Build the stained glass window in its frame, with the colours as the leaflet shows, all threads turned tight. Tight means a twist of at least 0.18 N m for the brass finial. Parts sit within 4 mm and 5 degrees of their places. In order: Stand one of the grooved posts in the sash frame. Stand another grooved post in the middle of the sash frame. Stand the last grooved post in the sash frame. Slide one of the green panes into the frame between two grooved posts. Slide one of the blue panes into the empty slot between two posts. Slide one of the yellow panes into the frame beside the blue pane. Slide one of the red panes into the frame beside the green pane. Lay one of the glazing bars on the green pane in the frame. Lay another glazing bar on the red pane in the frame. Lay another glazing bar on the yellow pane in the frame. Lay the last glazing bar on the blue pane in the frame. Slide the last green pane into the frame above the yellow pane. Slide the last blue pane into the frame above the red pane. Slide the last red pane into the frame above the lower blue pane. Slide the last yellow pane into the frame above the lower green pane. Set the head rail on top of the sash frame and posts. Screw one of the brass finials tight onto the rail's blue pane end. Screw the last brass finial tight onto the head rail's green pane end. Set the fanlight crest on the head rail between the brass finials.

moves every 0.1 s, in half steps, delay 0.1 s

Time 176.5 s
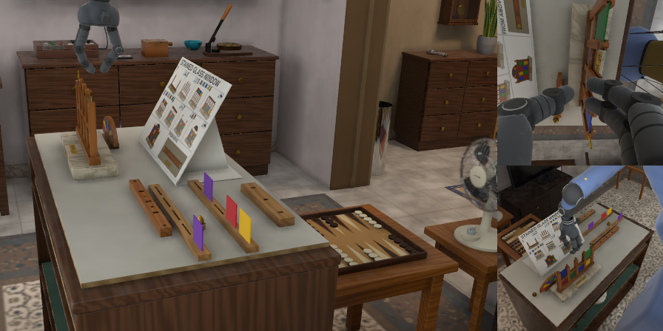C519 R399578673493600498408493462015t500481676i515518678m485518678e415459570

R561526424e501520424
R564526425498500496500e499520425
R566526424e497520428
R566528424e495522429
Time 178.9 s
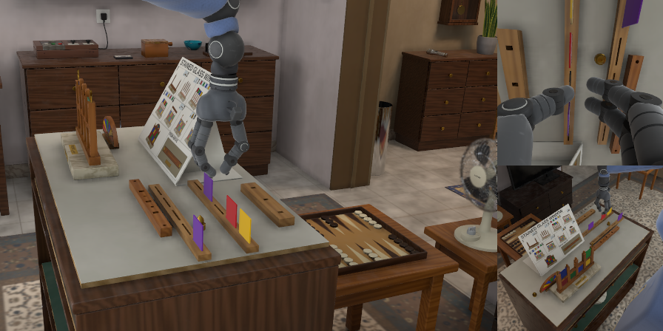C519 R488612570495600499408495461015t500481676i515518678m485518678e409491507

R527524469e509530500
R511524486e505536493
R500516496e504526494
Re502510499
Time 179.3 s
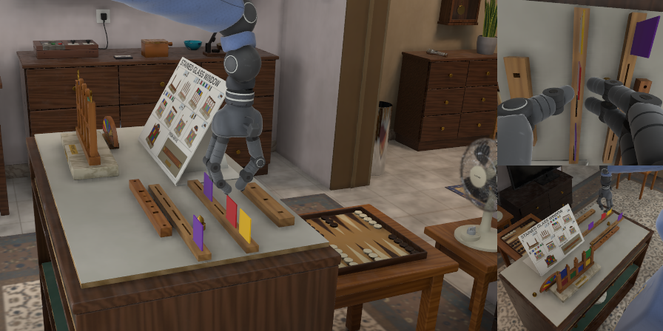C519 R495618562496600499408496461015t500481676i515518678m485518678e411497507

hold
R497500504
R497502504
R496510502
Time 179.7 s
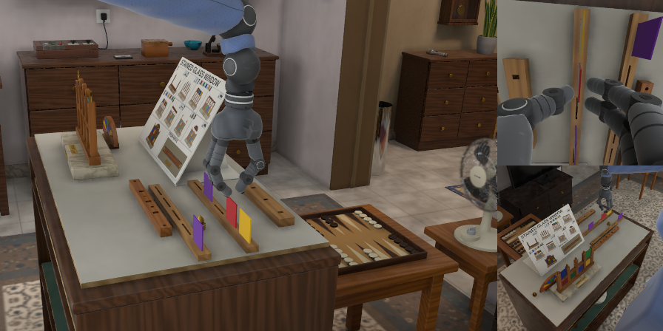C519 R495618562496600498408496461015t500481676i515518678m485518678e411498506

R498518501
R498528501
R498532501
R496530500
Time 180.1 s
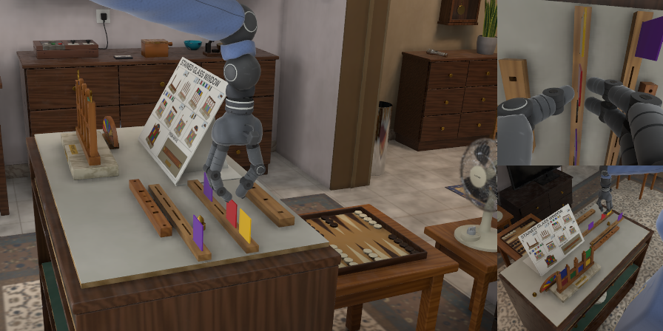C519 R496622562496600498408496461015t500481676i515518678m485518678e411500507

R496520500
R496510502
hold
hold
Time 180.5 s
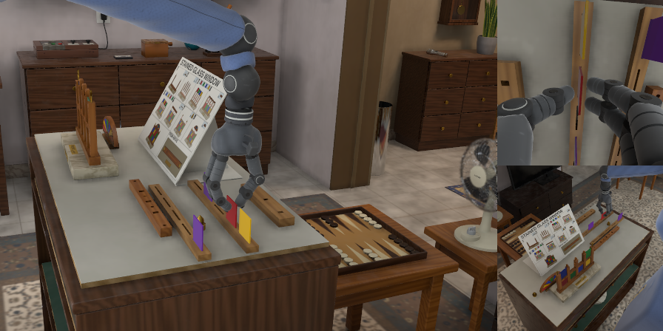C519 R495627562496600498408496461015t500481676i515518678m485518678e412502507

Rt500504500i500496500m500495499
Rt500505500m500494499
Rt500505500i500495500m500494500
Rt500505500i500495500m500495500
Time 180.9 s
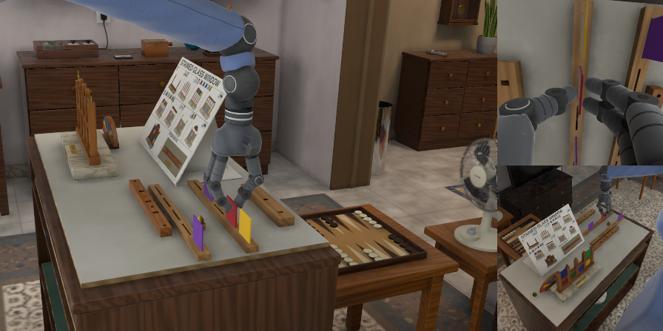C519 R495627562496600498408496461007t500484676i515515678m485513678e412502507

Rt500505500i500495500m500496500
Rt500505500i500495500m500495500
Rt500501500i500498500m500499500
Rt500503498i500498498m500497498
Rt500506497i500496498m500495498
